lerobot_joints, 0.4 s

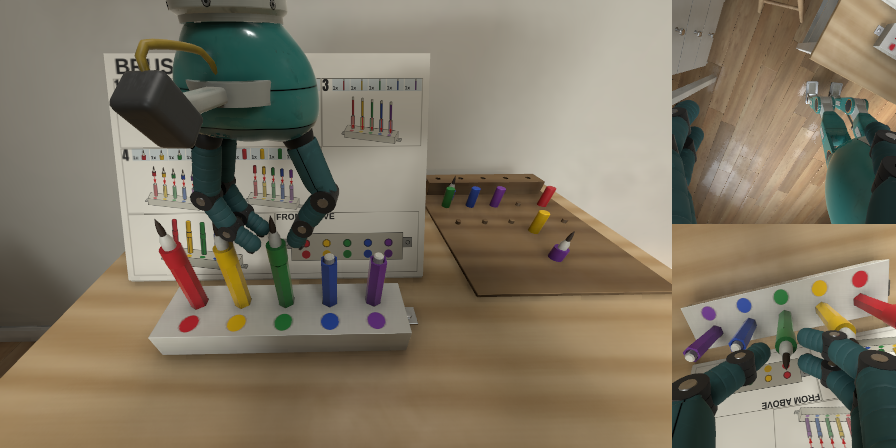R joints 79 40 -67 113 81 -94 29, 370 -56 139, 0 -1 -100, 54 84 -1, 21, tips 0 -20 146, 12 18 147, -12 19 146. L joints 6 129 23 107 -47 94 -60, 313 358 418, 0 -1 -100, 1 -100 1, 126, tips 0 75 145, 12 -74 147, -12 -74 147. Torso joints 486. Base. Head -24 37. Camera 188 -35 277, 73 -33 -60, -41 -91 0
{"right_j1.pos": 78.8, "right_j2.pos": 40.4, "right_j3.pos": -67.1, "right_j4.pos": 112.6, "right_j5.pos": 81.1, "right_j6.pos": -93.7, "right_j7.pos": 29.1, "right_grip.pos": 17, "right_thumb_x.pos": 0.0, "right_thumb_y.pos": -19.6, "right_thumb_z.pos": 145.7, "right_index_x.pos": 11.5, "right_index_y.pos": 18.5, "right_index_z.pos": 146.6, "right_middle_x.pos": -11.5, "right_middle_y.pos": 18.5, "right_middle_z.pos": 146.3, "left_j1.pos": 5.7, "left_j2.pos": 129.1, "left_j3.pos": 22.5, "left_j4.pos": 107.5, "left_j5.pos": -46.6, "left_j6.pos": 93.8, "left_j7.pos": -60.3, "left_grip.pos": 100, "left_thumb_x.pos": 0.0, "left_thumb_y.pos": 75.1, "left_thumb_z.pos": 145.5, "left_index_x.pos": 11.5, "left_index_y.pos": -74.1, "left_index_z.pos": 146.5, "left_middle_x.pos": -11.5, "left_middle_y.pos": -74.1, "left_middle_z.pos": 146.5, "t1.pos": 486.1, "forward.pos": 0.0, "left.pos": 0.0, "turn_left.pos": 0.0, "pan.pos": -24.0, "tilt.pos": 36.6}

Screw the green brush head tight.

{"right_j1.pos": 80.4, "right_j2.pos": 41.1, "right_j3.pos": -69.0, "right_j4.pos": 112.3, "right_j5.pos": 82.1, "right_j6.pos": -91.8, "right_j7.pos": -21.0, "right_grip.pos": 17, "right_thumb_x.pos": 0.0, "right_thumb_y.pos": -19.2, "right_thumb_z.pos": 145.7, "right_index_x.pos": 11.5, "right_index_y.pos": 18.2, "right_index_z.pos": 146.6, "right_middle_x.pos": -11.5, "right_middle_y.pos": 18.7, "right_middle_z.pos": 146.3, "left_j1.pos": 5.7, "left_j2.pos": 129.2, "left_j3.pos": 22.5, "left_j4.pos": 107.5, "left_j5.pos": -46.6, "left_j6.pos": 93.8, "left_j7.pos": -60.3, "left_grip.pos": 100, "left_thumb_x.pos": 0.0, "left_thumb_y.pos": 75.1, "left_thumb_z.pos": 145.5, "left_index_x.pos": 11.5, "left_index_y.pos": -74.1, "left_index_z.pos": 146.5, "left_middle_x.pos": -11.5, "left_middle_y.pos": -74.1, "left_middle_z.pos": 146.5, "t1.pos": 486.1, "forward.pos": -0.1, "left.pos": -0.2, "turn_left.pos": 0.0, "pan.pos": -24.0, "tilt.pos": 36.6}
